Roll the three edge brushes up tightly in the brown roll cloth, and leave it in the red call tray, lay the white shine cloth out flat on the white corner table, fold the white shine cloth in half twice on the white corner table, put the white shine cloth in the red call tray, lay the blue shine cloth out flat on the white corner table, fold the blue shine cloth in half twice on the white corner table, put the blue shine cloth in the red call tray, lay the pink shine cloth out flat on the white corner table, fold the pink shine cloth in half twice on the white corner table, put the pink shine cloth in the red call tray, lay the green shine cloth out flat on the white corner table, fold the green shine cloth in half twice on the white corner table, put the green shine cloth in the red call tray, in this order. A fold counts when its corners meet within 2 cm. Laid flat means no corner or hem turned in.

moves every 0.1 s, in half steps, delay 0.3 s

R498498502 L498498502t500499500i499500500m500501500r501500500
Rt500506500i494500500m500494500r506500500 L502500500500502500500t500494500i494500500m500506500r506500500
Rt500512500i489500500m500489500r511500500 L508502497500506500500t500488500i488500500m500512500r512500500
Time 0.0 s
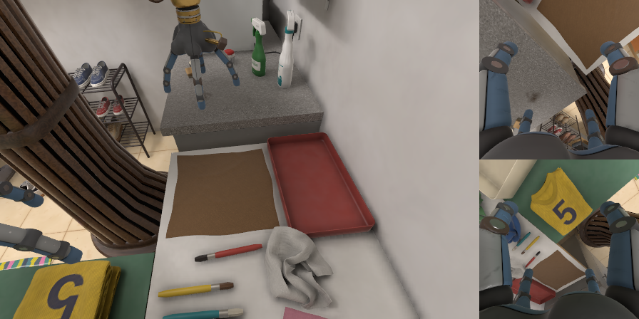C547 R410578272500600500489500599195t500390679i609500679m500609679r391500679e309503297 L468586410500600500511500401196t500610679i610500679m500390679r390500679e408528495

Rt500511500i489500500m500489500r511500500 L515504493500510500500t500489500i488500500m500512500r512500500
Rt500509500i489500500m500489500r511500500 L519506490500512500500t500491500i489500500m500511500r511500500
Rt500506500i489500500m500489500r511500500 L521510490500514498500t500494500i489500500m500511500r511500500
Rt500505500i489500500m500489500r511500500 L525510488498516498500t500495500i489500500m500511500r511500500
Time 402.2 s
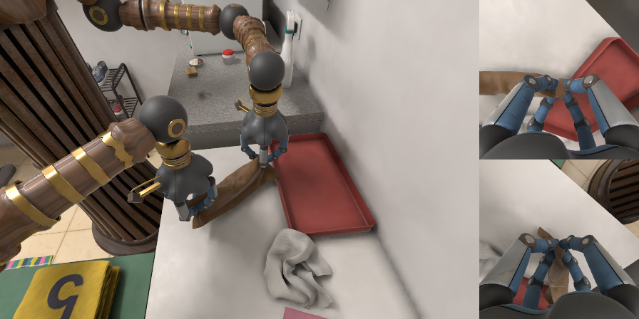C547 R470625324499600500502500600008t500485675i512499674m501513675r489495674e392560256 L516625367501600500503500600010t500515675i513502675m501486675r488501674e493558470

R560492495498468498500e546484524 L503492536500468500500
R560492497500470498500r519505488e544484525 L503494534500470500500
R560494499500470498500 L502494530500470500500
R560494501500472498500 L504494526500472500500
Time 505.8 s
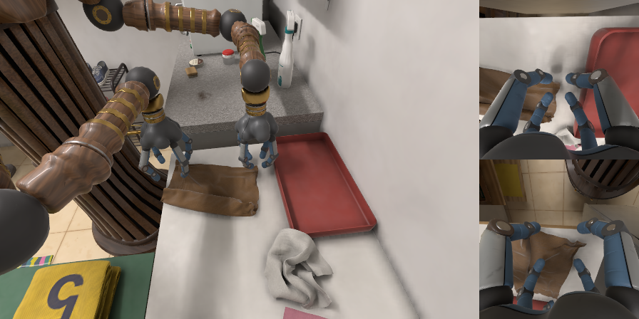C547 R439636369503599486563510577114t500433679i566500679m500567679r434500679e421560277 L510636375501599486564510576044t500532679i532500679m500468679r468500679e491566488

R513496487 L507476491504494502500
R517496485496500500500 L509474487504492500500
R519496482496500500500 L511474487504490500500
R520496480496502500500 L513474487504490502500
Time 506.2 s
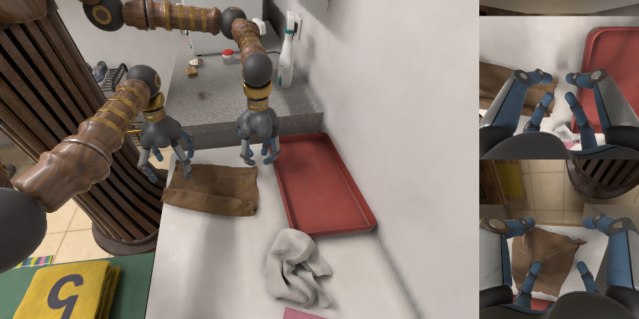C547 R440635368502599485564510577129t500426679i574500679m500574679r426500679e420558277 L512632374501599487562510578044t500532679i532500679m500468679r468500679e491564485

R524496478496502500500 L513474483504490502500
R526496476494500500500 L515472483504488500500
R528496476494502500500 L515470483504488500500
R528498476494502500500 L515472483504488502500e503478466
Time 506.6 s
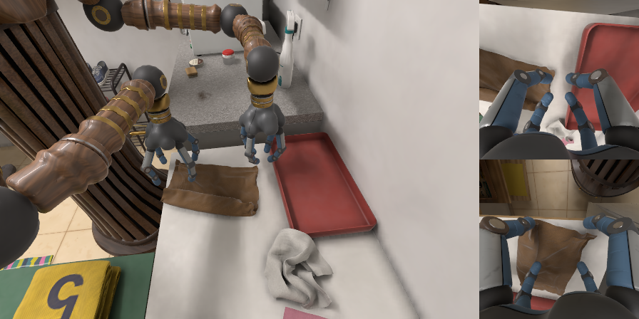C547 R445634363502598482564513576129t500426679i574500679m500574679r426500679e420556276 L515627371501599490556508583044t500532679i532500679m500468679r468500679e493560479

R528498476494502498500 L515474481504488502500e503478462
R528496476494500498500 L517474483504488500500e503480460
R526496476496500500500 L513474483504488500500e501484464
R526498476496502500500 L513476485504488500500e501482462
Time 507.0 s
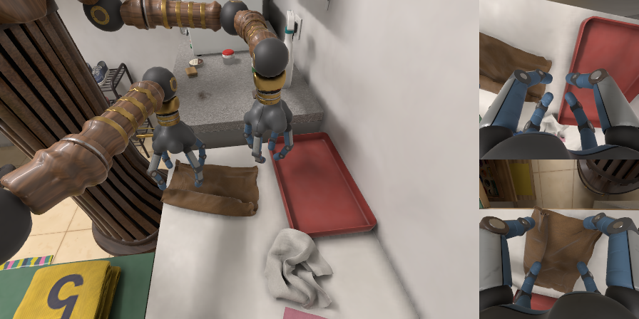C547 R452634358500597478565517574129t500426679i574500679m500574679r426500679e420554275 L519621367500600493548506588044t500532679i532500679m500468679r468500679e494555472

R524498478494502498500 L511478483504490500500
R522498480 L511480487504490500500
R519498482496500498500 L509482489504492502500
R515498485496502500500 L507486491502494500500
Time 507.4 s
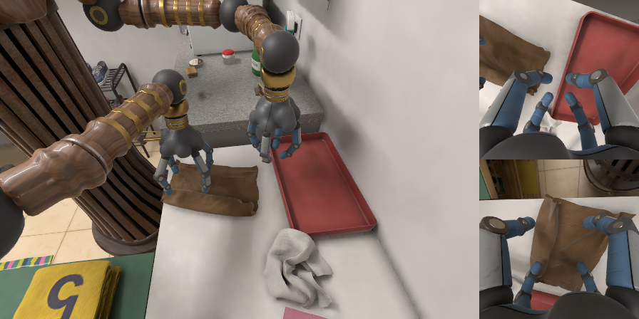C547 R458633352500597474565519573129t500426679i574500679m500574679r426500679e419552275 L522616363500600497540503592044t500532679i532500679m500468679r468500679e494551465

R513498489 L505490492502494500500
R509498493498500498500e502494502 L504492496
R504498496e502490502 L500494498
Re500498500
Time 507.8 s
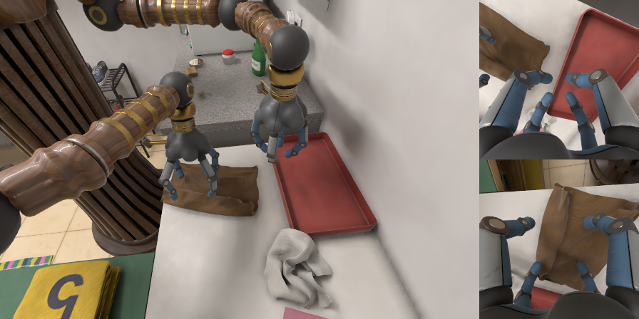C547 R463633348500596472566522572129t500426679i574500679m500574679r426500679e419551275 L525612361500600499534501594044t500532679i532500679m500468679r468500679e493549460

R498500500500500500500 L498498502
R500502500
R500504500
R500506500
